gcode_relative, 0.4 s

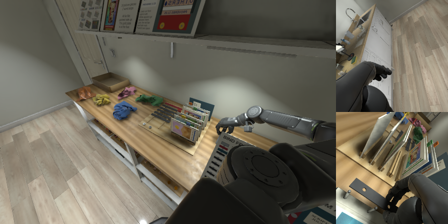R 156 -623 77, 0 0 -100, 98 18 0, 18, tips 15 30 124, 24 63 125, 6 63 126, -10 43 56, -22 42 51. L 276 380 344, 0 0 -100, -87 -50 0, 96, tips 15 12 123, 21 -106 124, 4 -106 125, -13 -107 122, -28 -104 102. Base. Head -43 39. Camera 51 -60 618, 57 -53 -62, -68 -73 0

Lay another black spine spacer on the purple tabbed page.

T1 G91 G1 X-7.8 Y9.5 Z-3.2 A-0.3 B-0.4 C0.5 S2.6
